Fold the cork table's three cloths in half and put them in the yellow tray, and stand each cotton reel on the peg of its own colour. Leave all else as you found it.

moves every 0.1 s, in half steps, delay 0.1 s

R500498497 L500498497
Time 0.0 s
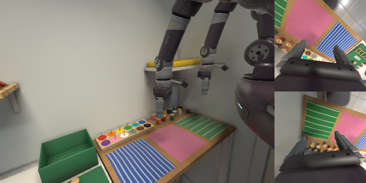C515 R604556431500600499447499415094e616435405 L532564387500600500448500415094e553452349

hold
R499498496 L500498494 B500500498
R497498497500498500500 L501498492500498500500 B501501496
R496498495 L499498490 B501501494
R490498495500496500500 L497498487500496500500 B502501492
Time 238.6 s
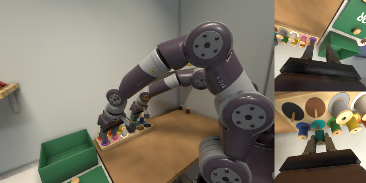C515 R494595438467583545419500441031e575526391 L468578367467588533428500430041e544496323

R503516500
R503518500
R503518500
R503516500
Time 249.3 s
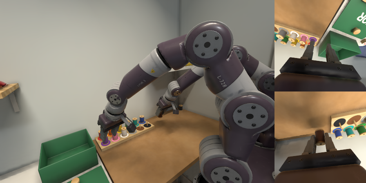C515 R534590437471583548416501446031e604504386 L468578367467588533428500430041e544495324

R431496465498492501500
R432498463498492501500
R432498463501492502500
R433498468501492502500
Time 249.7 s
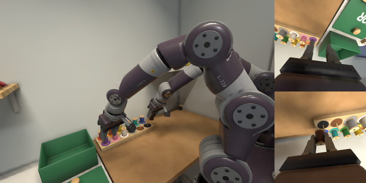C515 R519590430468583545419501441031e595508384 L468578367467588533428500430041e544495324

R438504477
R444508487498496501500
R456510495
R469508500
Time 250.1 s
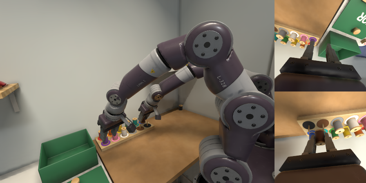C515 R505592425467583544421501438031e586513384 L468578367467588533428500430041e544495324

R486506502
hold
hold
R503496500
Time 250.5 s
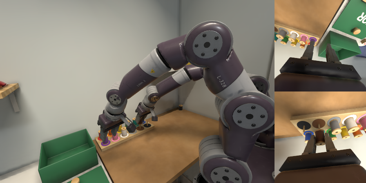C515 R502593425466583544421501438031e583516384 L468578367467588533428500430041e544495323

R503498500501500502500
hold
hold
hold
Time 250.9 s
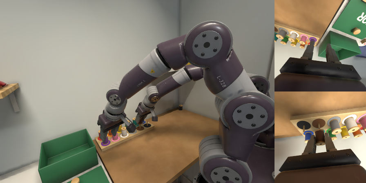C515 R502593425466583544421501438031e583516384 L468578367467588533428500430041e544495324

hold
hold
R503496500
R504496502
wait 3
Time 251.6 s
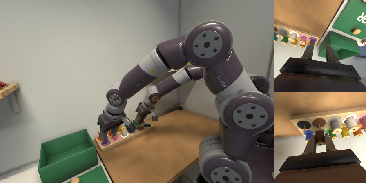C515 R502593426466583544421501438031e583516384 L468578367467588533428500430041e544495324

R500500500
hold
R502502499
R503504500
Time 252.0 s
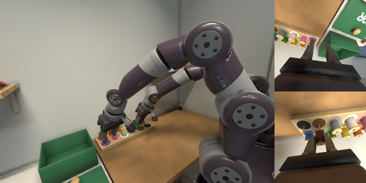C515 R502593426466583544421501438031e583516384 L468578367467588533428500430041e544495324

R503506500
R503508500
R502510499
R503514500
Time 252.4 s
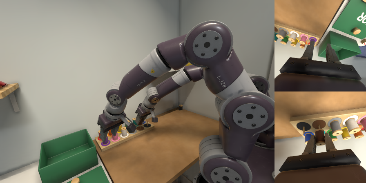C515 R502595426466583544421500438031e582517384 L468578367467588533428500430041e544495324

R503518500
R503518500
R503518500
R503514500
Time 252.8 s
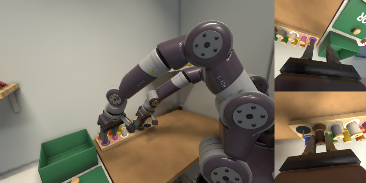C515 R502599426466583544421500438031e581519385 L468578367467588533428500430041e544495324

R503512500
R503508500
hold
hold
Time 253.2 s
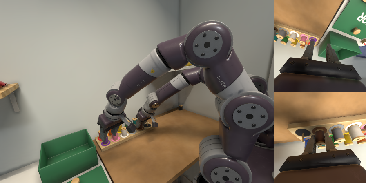C515 R502602426466583544421500438031e580520385 L468578367467588533428500430041e544495324

hold
hold
hold
R503498500500500500510
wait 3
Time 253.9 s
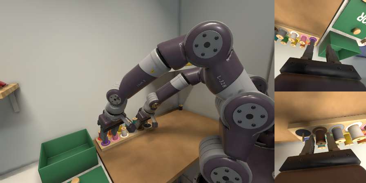C515 R502602426466583544421501438041e580520385 L468578367467588533428500430041e544495324

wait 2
R509482492e513496494 Le504510499
R515462487
R525448484500502500500
R534444487500504500500
